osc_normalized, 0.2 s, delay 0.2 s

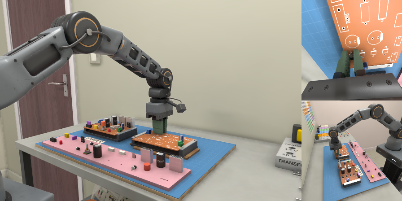R 615 -154 56, -1 0 -100, -98 18 0, 12. Base. Camera -141 -496 306, 88 44 -17, 44 -90 -1

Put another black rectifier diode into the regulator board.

[-0.006, -0.003, 0.061, 0.008, -0.009, 0.014, 0.74, 0.000, 0.000, 0.000]
